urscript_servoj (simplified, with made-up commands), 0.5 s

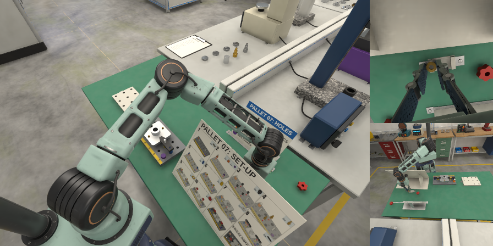R joints -1 73 -66 99 76 65 108, 410 -342 890, 0 0 -100, 31 95 0, 23. Torso joints 448. Base. Camera 11 -274 1655, 56 31 -77, 47 -88 -2
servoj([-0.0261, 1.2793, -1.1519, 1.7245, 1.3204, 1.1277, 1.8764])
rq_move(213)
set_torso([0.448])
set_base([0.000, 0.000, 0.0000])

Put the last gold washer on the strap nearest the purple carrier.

servoj([-0.0510, 1.2437, -1.1827, 1.7052, 1.2718, 1.1613, 1.9292])
rq_move(255)
